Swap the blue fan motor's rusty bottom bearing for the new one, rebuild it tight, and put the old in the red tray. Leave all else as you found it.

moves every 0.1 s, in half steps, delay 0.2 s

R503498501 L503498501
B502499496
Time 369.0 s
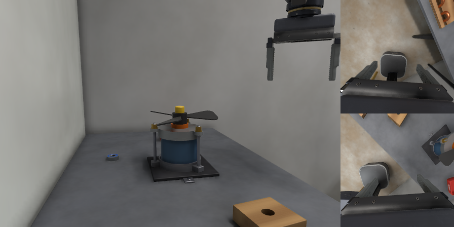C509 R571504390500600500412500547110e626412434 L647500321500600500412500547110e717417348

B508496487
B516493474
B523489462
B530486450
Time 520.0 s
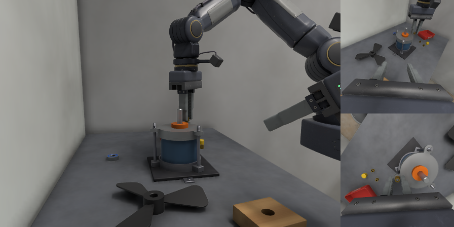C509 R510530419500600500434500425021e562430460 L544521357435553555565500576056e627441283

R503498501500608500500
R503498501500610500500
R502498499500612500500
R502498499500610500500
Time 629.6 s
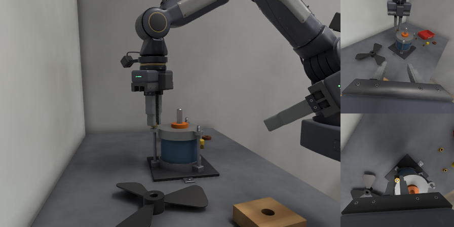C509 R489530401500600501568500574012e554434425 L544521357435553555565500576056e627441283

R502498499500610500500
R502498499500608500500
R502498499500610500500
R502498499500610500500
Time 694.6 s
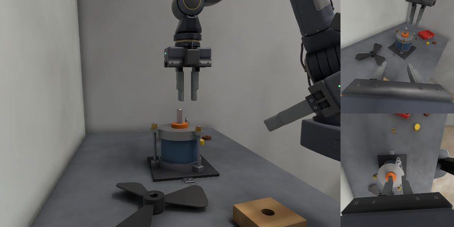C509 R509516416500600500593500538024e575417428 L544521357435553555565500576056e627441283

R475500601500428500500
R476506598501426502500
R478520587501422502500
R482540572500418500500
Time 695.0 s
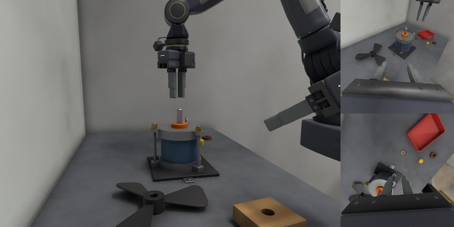C509 R503517438500600500559500581024e571420439 L544521357435553555565500576056e627441283

R488566547500420500500
R494588527501424502500
R499594512501430502500
R502586504501438502500
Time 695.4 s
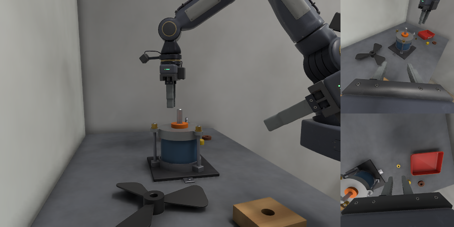C509 R499531449500600500503500600024e563426445 L544521357435553555565500576056e627441283

R503568501500452500500
R502544499500468500500
R502532499501476502500
R504524498501482502500
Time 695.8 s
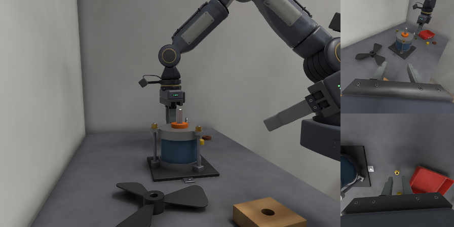C509 R499547450501600500467500594024e555433448 L544521357435553555565500576056e627441283

R502512499
R503502501500498500500
hold
R502498499
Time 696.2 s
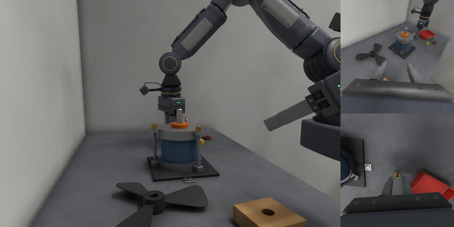C509 R499550450500600500459500591024e554435448 L544521357435553555565500576056e627441283

R502500499500502500500
R502512499500514500500
R503524501500526500500
R503524501500520500500
R502518499
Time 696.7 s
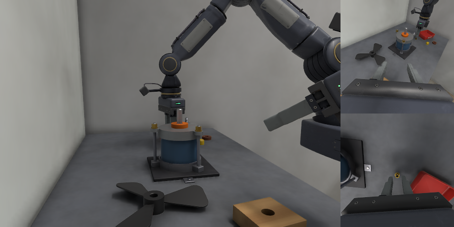C509 R499552449500600500465500594024e552437447 L544521357435553555565500576056e627441283

R502516499
R502514499
R503508501
hold
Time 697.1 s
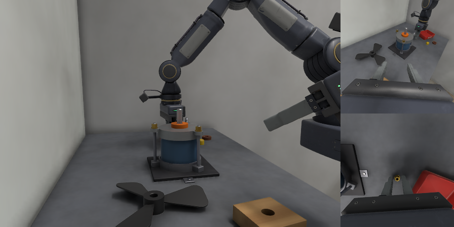C509 R499557449500600500471500596024e550439447 L544521357435553555565500576056e627441283

hold
hold
R502498499500502500476
hold
hold
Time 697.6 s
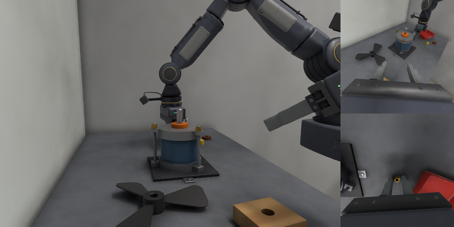C509 R499558450500600500471500596024e550439447 L544521357435553555565500576056e627441283

hold
hold
hold
hold
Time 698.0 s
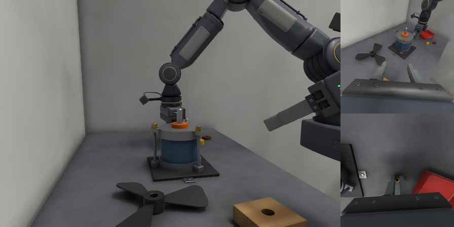C509 R499558450501600500472500596012e550439447 L544521357435553555565500576056e627441283

hold
R502476499501486502500
R502452499501470502500
R502438499500448500500
R503434501499426498500
R501430502500416500500
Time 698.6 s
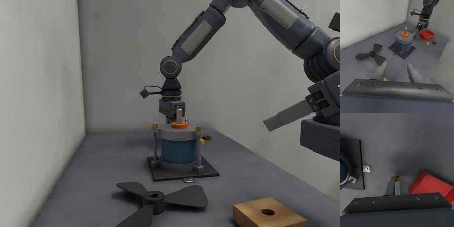C509 R499549449500600500451500587012e555435449 L544521357435553555565500576056e627441283

R500426500500414500500
R502428499500414500500
R504432498500414500500
R505442491500416500500
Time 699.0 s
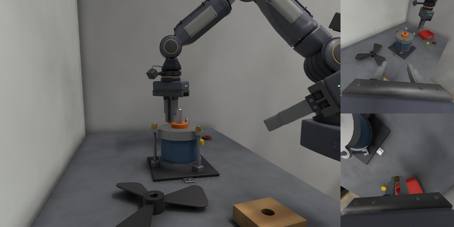C509 R499534449500600500408500539012e563429454 L544521357435553555565500576056e627441283

R507452481500414500500
R515468465500414500500
R520478447500414500500
R522488437500414500500
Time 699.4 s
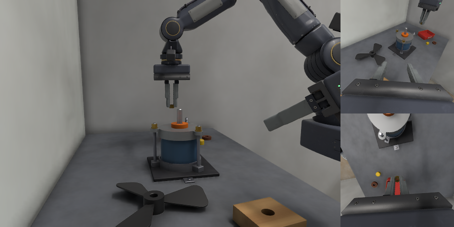C509 R501524445500600500403500476012e568425457 L544521357435553555565500576056e627441283

R525494434500412500500
R524498432500412500500
R524500432498416501500
R522500437498420501500
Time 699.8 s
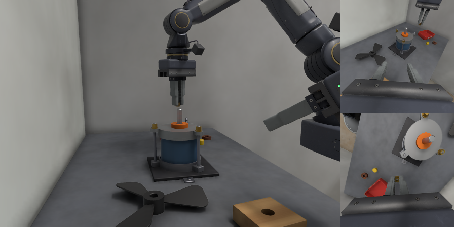C509 R506522431500600500438500421012e569424456 L544521357435553555565500576056e627441283

R520500447500428500500
R516504462500444500500
R508510479500458500500
R506514493500472500500
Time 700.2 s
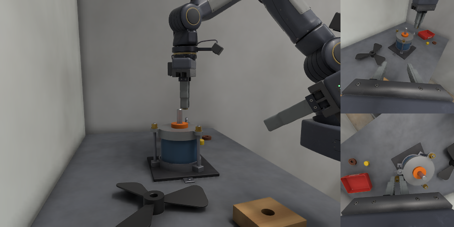C509 R510523420500600500488500401012e568425455 L544521357435553555565500576056e627441283

R504516498500478500500
R503508501500488500500
hold
hold
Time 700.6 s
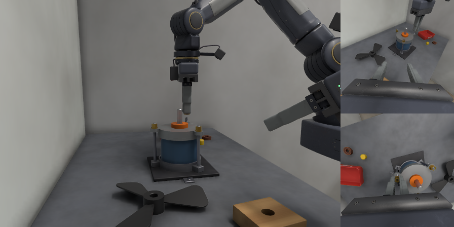C509 R510526419500600500505500400012e566426455 L544521357435553555565500576056e627441283

R502500499
R500504500
R500508500
R500508500
R503508501
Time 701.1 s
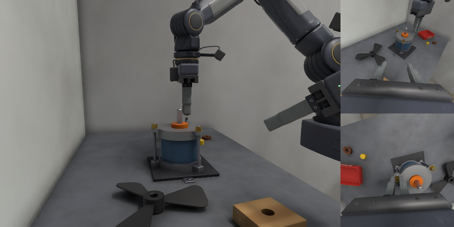C509 R510527419500600500505500400012e566427455 L544521357435553555565500576056e627441283

R503508501
R503508501
R502508499
R502508499
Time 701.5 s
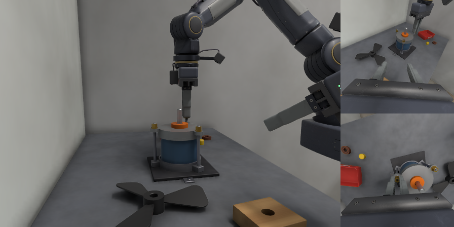C509 R510529419500600500505500400012e565427455 L544521357435553555565500576056e627441283

R503508501
R502498499
hold
hold
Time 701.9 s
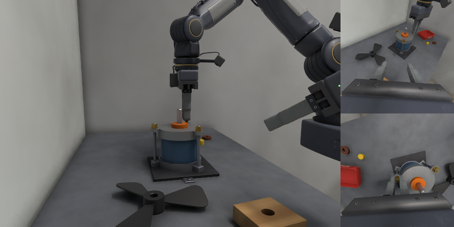C509 R510530419500600500504500400012e564428455 L544521357435553555565500576056e627441283

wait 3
R503498501498502501500
R503500501498508501500
R503500501500526500500
R503500501500546500500
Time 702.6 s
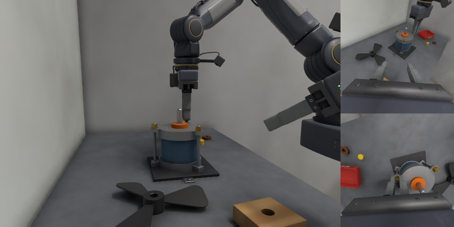C509 R510530419500600500502500400012e564427455 L544521357435553555565500576056e627441283

R502500499498574501500
R502500499498600501500
R502500499500610500500
R502500499500610500500
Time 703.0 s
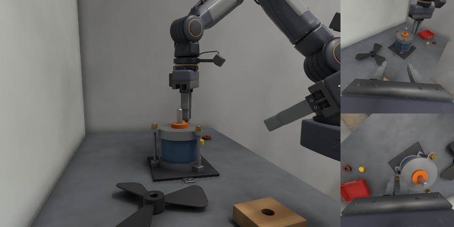C509 R510530419500600500451500413012e565426452 L544521357435553555565500576056e627441283

R502500499498610501500
R502500499500608500500
R502500499500608500500
R502500499498610501500
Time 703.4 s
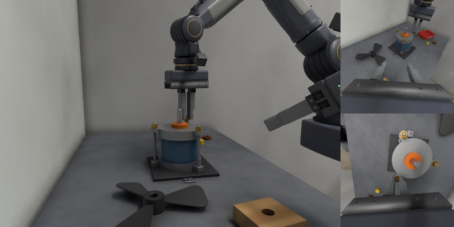C509 R510530419500600500402500478012e566424448 L544521357435553555565500576056e627441283

R502500499500610500500
R502500499500612500500
R502500499500608500500
R502500499500610500500
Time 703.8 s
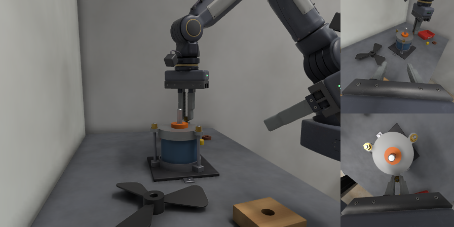C509 R510530419500600500418500558012e567423443 L544521357435553555565500576056e627441283

R502500499500610500500
R502500499500610500500
R502500499500608500500
R502500499500612500500
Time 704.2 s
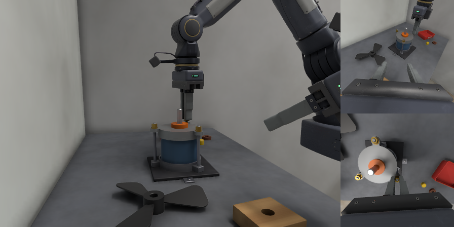C509 R510530419500600500487500599012e568422437 L544521357435553555565500576056e627441283

R503500501500610500500
R503500501500608500500
R503500501500608500500
R503500501500610500500
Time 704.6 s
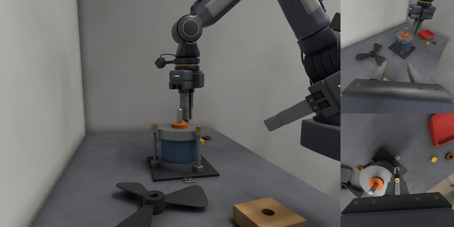C509 R510530419500600500566500575012e569421431 L544521357435553555565500576056e627441283

R503500501500612500500
R503500501500610500500
R503500501500610500500
R503500501500602500500
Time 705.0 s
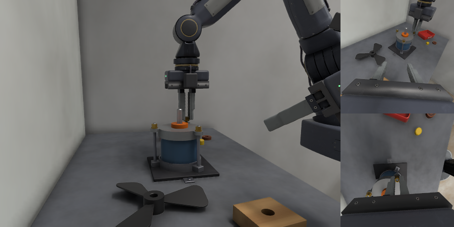C509 R510530419500600500600500502012e570421423 L544521357435553555565500576056e627441283

R503500501500564500500
hold
hold
R503500501500500500500
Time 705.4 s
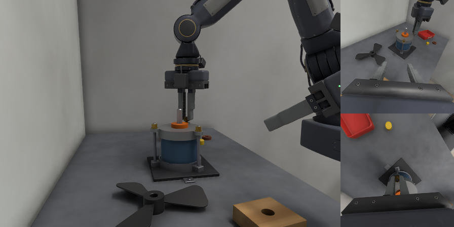C509 R510530419500600500589500454012e571421418 L544521357435553555565500576056e627441283

hold
R503500501500500500510
R503498501500496500509
R503498501500490500500
R503498501500474500500
R503498501500454500500
R500498500500426500500
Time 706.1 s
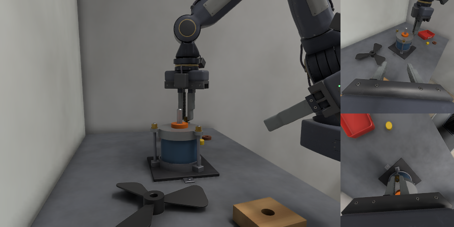C509 R510530419500600500591500459021e571421419 L544521357435553555565500576056e627441283

R500498500500404500500
R501498502500392500500
R503498501500388500500
R502498499500390500500
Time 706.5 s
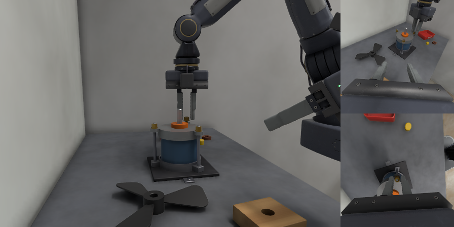C509 R510530419500600500598500519021e570421426 L544521357435553555565500576056e627441283

R502498499500390500500
R501498502500390500500
R503500501500390500500
R502498499500390500500
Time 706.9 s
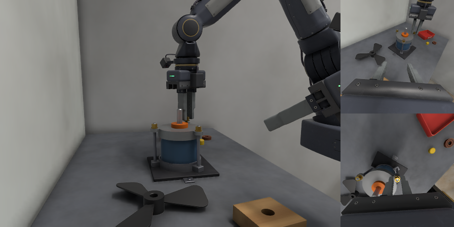C509 R510530419500600500552500586021e569421433 L544521357435553555565500576056e627441283

R502498499500392500500
R501498502500390500500
R501500502500390500500
R502498499500388500500
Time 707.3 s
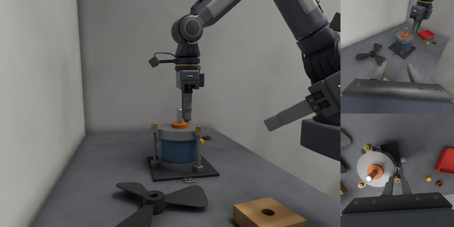C509 R510530419500600500472500596021e568422440 L544521357435553555565500576056e627441283

R502498499500390500500
R503498501500388500500
R503500501500392500500
R502500499500392500500
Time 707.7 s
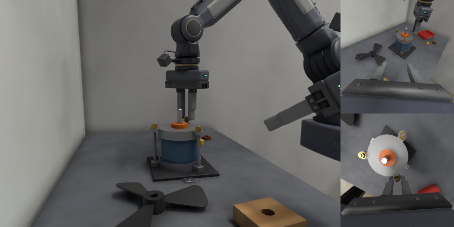C509 R510530419500600500409500542021e567423445 L544521357435553555565500576056e627441283

R502498499500390500500
R503498501500388500500
R503498501500388500500
R502500499500390500500
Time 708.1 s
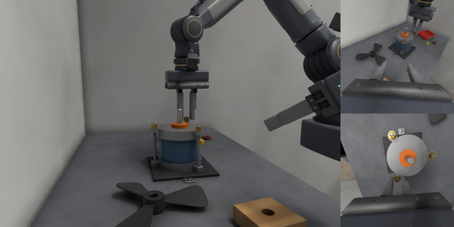C509 R510530419500600500408500462021e565425450 L544521357435553555565500576056e627441283

R502500499500392500500
R503498501500392500500
R503498501498398501500
R502498499498436501500
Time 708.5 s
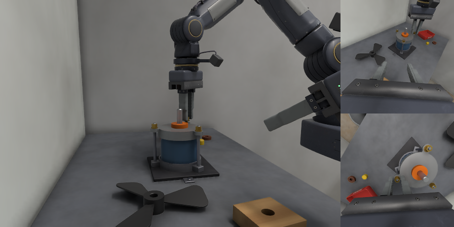C509 R510530419500600500466500406021e564427454 L544521357435553555565500576056e627441283

R500498500500480500500
hold
R502498499500500500500
hold
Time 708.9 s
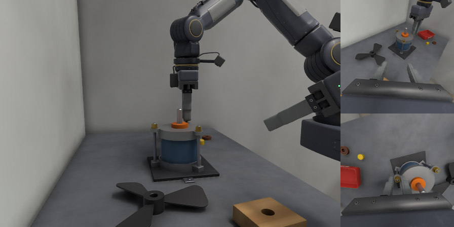C509 R510530419500600500505500400021e564428456 L544521357435553555565500576056e627441283

R503498501500500500480
R503498501500504500500
R503498501500510500500
R502498499501526502500
R502500499501546502500
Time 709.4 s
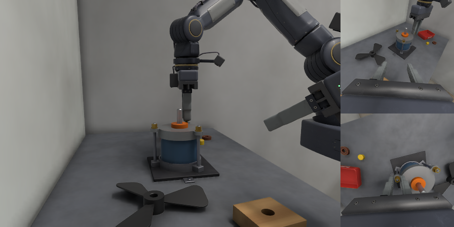C509 R510530419500600500501500400021e564428456 L544521357435553555565500576056e627441283

R502500499500572500500
R502500499500598500500
R502500499500610500500
R503500501500610500500
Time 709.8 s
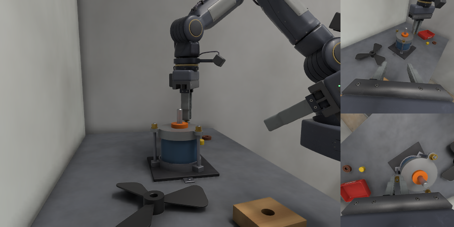C509 R510530419500600500451500413012e565426453 L544521357435553555565500576056e627441283

R503500501500612500500
R503500501500610500500
R503500501500612500500
R503500501500610500500
